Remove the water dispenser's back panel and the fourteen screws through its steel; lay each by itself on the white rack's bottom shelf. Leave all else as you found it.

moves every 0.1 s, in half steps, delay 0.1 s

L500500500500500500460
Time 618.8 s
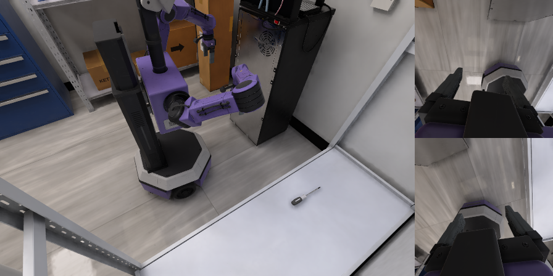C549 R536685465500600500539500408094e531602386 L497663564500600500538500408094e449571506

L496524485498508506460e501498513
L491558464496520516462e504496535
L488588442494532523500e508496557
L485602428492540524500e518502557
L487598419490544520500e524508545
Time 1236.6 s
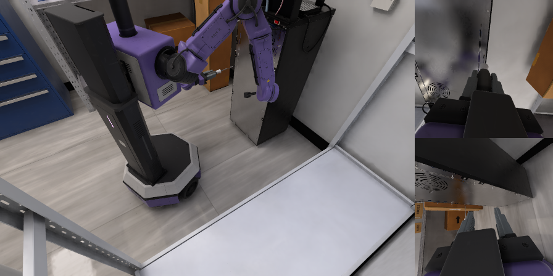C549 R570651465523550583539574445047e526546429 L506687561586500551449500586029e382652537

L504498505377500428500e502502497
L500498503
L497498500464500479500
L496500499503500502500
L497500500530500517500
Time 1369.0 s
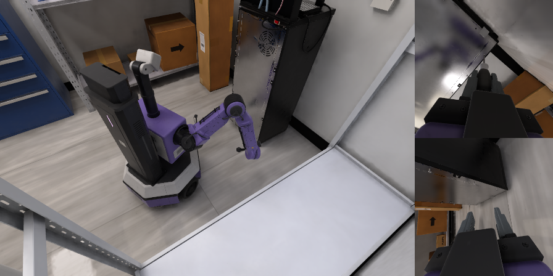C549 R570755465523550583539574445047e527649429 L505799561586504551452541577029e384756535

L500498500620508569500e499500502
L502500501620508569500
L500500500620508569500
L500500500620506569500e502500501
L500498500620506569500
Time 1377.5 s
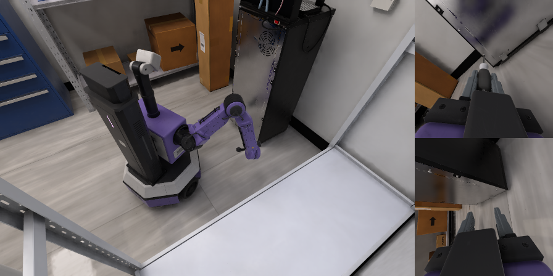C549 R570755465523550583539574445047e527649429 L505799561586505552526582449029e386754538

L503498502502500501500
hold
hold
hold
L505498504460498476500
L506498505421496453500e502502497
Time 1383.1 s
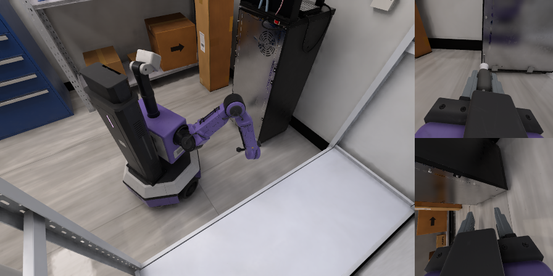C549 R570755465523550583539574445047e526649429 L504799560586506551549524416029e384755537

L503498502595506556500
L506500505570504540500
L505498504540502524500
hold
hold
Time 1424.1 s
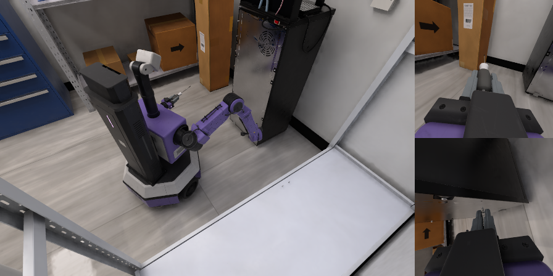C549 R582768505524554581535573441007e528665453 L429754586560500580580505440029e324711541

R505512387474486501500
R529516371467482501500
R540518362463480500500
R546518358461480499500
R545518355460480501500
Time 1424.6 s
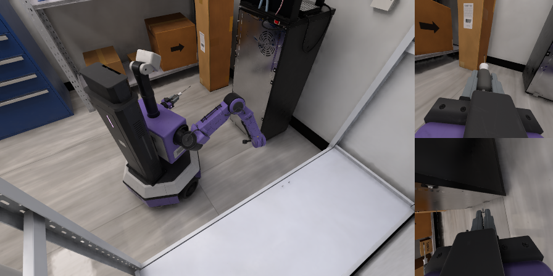C549 R582770484517566573541563434007e529662448 L429754586560500580580505440029e324711541

R542514356460480501500
R539512353460480501500
R535508352461480499500
R531504350461480499500
R527502349461480499500e520518480
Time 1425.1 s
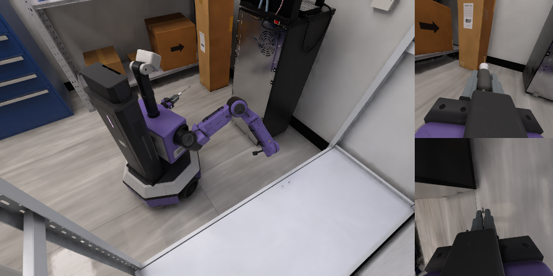C549 R591773456508583555551544426007e533665446 L429754586560500580580505440029e324711541

R523498349460480501500e518518478
R515496348460480501500
R511494348460480501500
R508490348461480499500
R507488347461480499500
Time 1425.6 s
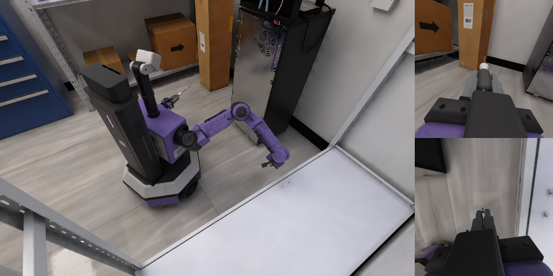C549 R595772426502595532561524425007e536669442 L429754586560500580580505440029e324711541

R505488346461480499500e516516474
R504492350463480500500
R505520370468482499500
R504550395473486500500
R502572432
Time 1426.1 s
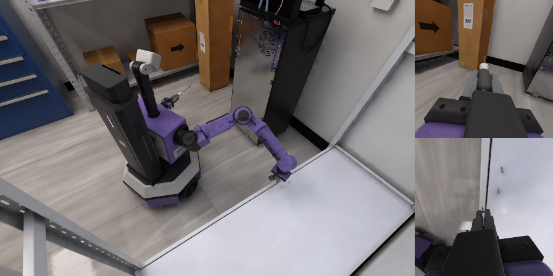C549 R596771397500600508571506430007e540673437 L429754586560500580580505440029e324711541

R501576464
R499566487
R500552497e508526489
R500534500498500499500
hold
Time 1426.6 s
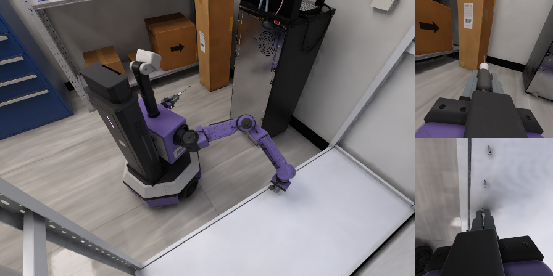C549 R597784388499600500574501433007e544683433 L429754586560500580580505440029e324711541

hold
hold
hold
R499500502500500500516
hold
hold
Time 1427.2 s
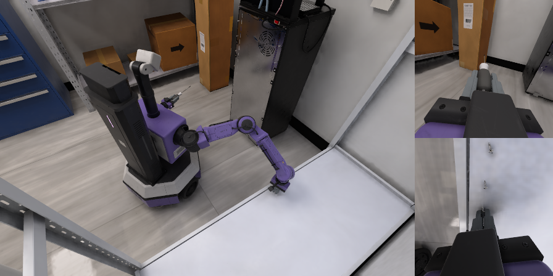C549 R597787388500600500574500433007e544684433 L429754586560500580580505440029e324711541

hold
R500476503
R501432506503500500500
R493408530508502503500
R483418572516508504500e473436530
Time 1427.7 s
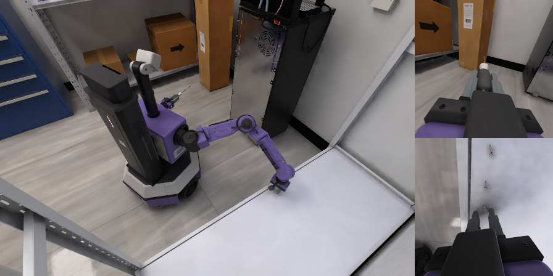C549 R597783389500600500574500433023e543682434 L429754586560500580580505440029e324711541

R474450612526512509500e473446535
R468480637531516512500e475460534
R465498652534516515500e478472534
R464506656534518515500e479478532
R463508658535518513500
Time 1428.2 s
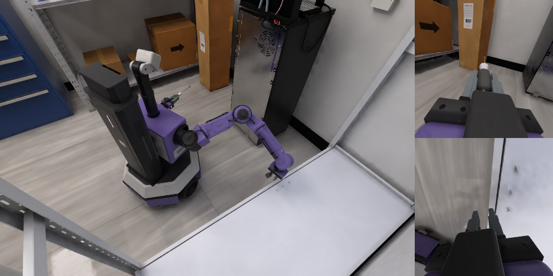C549 R592773408495599515568514428023e538672440 L429754586560500580580505440029e324711541

R463510658537518514500
R463510658537516514500
R463508658537516514500
R463506658537516514500e486490519
R461504657537518514500e486490517
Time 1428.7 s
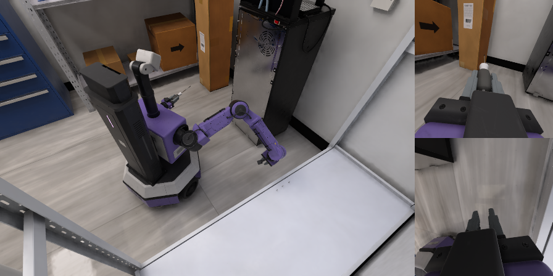C549 R585775439490592539558537427023e534669446 L429754586560500580580505440029e324711541

R461504657537518514500e487492515
R458502657535518513500
R457500656538518512500
R455498655538518512500
R455496652538518512500
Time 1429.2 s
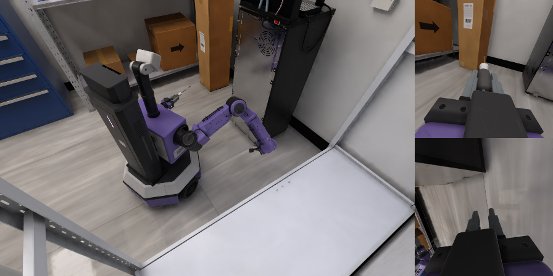C549 R577776470488579560545558432023e531668451 L429754586560500580580505440029e324711541

R453494651537518514500
R451492650537518514500e496510516
R449492650537518514500e497512515
R447490649537518514500
R446488646537518514500
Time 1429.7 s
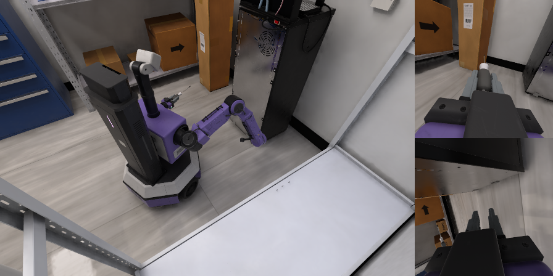C549 R568775500491560579531577445023e530669454 L429754586560500580580505440029e324711541

R446486646538518512500
R445484645538518512500
R443484644538520512500
R442482643537520514500
R443482641537520514500
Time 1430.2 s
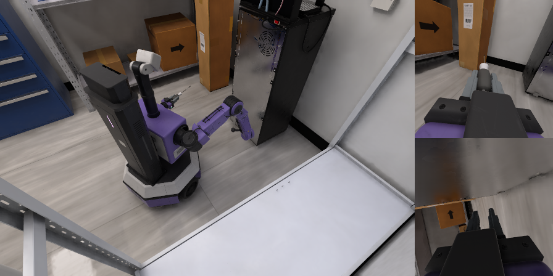C549 R557772528496538592518591463023e529675460 L429754586560500580580505440029e324711541

R443482641537518514500
R442482638537518514500
R442482638537518514500
R447482629535518513500
R453484614532518511500
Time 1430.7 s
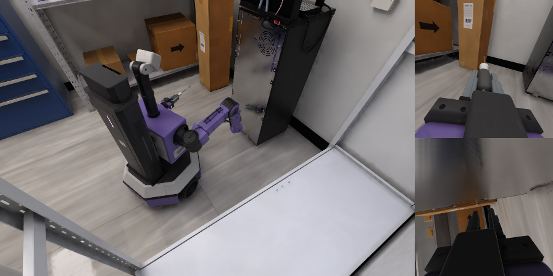C549 R545768556505515599506599485023e525685468 L429754586560500580580505440029e324711541

R464488585523514509500
R478494551
hold
hold
hold
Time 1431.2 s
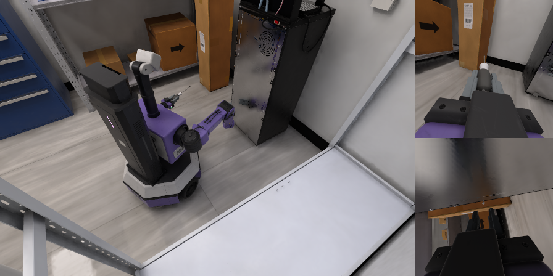C549 R539766572513501599500600499023e520695474 L429754586560500580580505440029e324711541

hold
hold
R502500531
R507500559
R509500570
R508500557
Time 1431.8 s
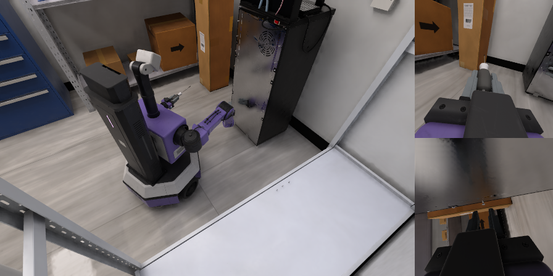C549 R539766576513500599500600500023e519697475 L429754586560500580580505440029e324711541

R505500541
R504500525
hold
R501500506
hold
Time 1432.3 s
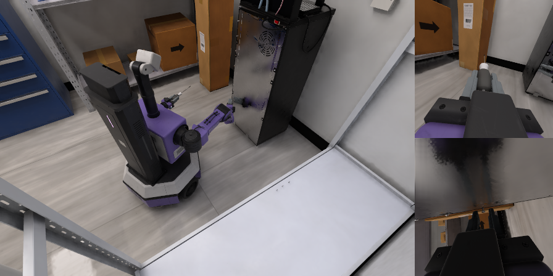C549 R540766584513500599499600500023e516703477 L429754586560500580580505440029e324711541

hold
hold
R500500500501500498477
hold
hold
R500500500500500500500
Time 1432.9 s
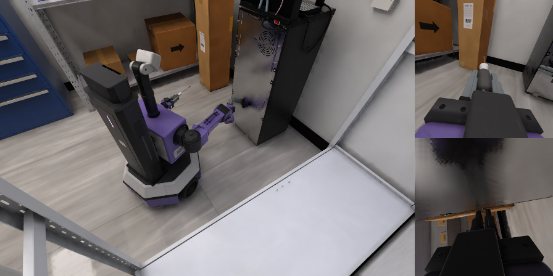C549 R540766585513500599500600500007e516704477 L429754586560500580580505440029e324711541

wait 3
R498500499
R497500498
R495500496
R495500496
hold
hold
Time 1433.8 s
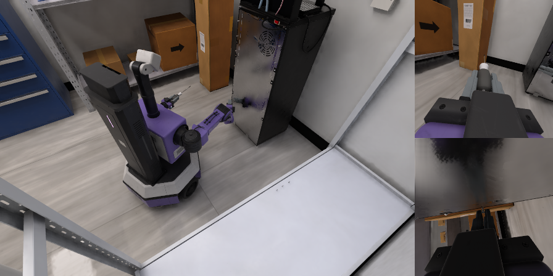C549 R539767584513500599500600500007e516703477 L429754586560500580580505440029e324711541

hold
R487498493
R474500481
R462502460496498499500
R462504436492496497500
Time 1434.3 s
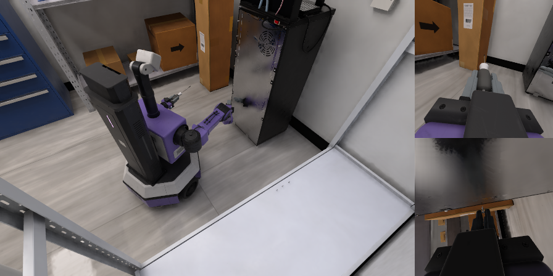C549 R538767583513500599500600500007e516702477 L429754586560500580580505440029e324711541

R487510409483492493500
R517516387475488490500
R544520374470484491500
R557522366468482489500
R561522364465482490500
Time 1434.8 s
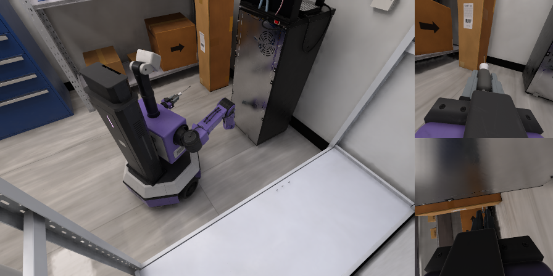C549 R538769563507513599506599486007e521689473 L429754586560500580580505440029e324711541

R562522362464482489500
R562522362465482487500
R563524361465482487500
R563524361465482487500
R562522360464484489500
